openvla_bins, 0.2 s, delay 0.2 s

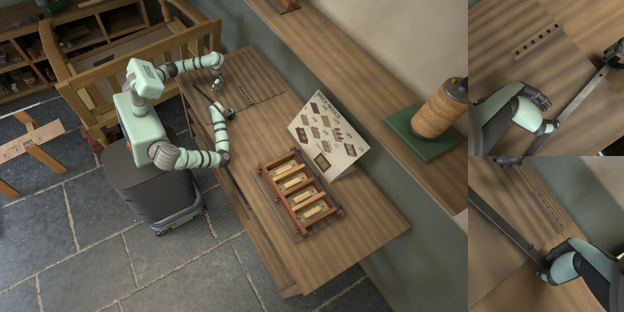R -28 -231 1714, 1 49 87, 77 -56 31, 0, tips 12 33 103, 17 45 104, 4 42 103. L -120 -410 1736, -47 81 34, -61 -2 -79, 26, tips 13 -20 104, 18 -58 105, 4 -59 105. Base. Camera 1388, 0 -50 -87

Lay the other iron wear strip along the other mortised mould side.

128 123 120 138 144 117 0 127 127 128 128 128 128 128 128 128 128 128 128 128 128 128 82 128 128 128 128 128 128 128 128 128 128 128 128
